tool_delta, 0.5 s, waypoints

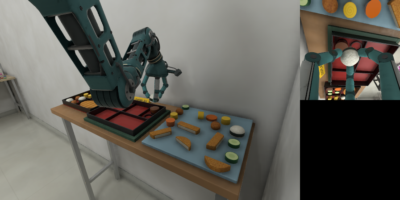R -2 245 636, -16 99 0, -81 -13 -57, 40, tips 0 -28 152, 25 14 152, -24 14 152. Base. Camera 345, -3 38 92, 100 9 0

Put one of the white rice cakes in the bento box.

R372645537478492439486t500503499i495497498m504498499 B500500500
